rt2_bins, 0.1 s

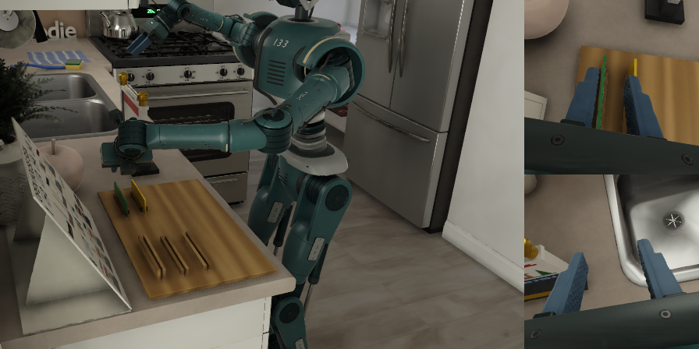R 405 -416 278, 75 -1 -66, -2 -100 0, 50. L 583 144 120, -5 -76 -65, -100 8 -3, 26. Base. Camera 880 1464 696, -42 -81 -40, -90 44 6

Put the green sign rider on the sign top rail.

0 128 128 128 128 128 128 140 128 128 128 128 129 130 195 128 128 128
